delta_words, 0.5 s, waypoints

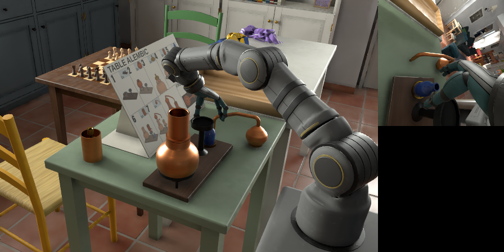R 85 542 1038, 6 98 -16, 95 0 32, 75, tips 12 -5 105, 20 84 106, 5 82 106. Base. Camera 645, 2 48 88, 100 -4 0

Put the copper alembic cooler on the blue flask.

R left 60 up 70 near 34 tipaway 4 ccw 9 tipleft 2 open 5t500494498i500506498m500507500 B500500500
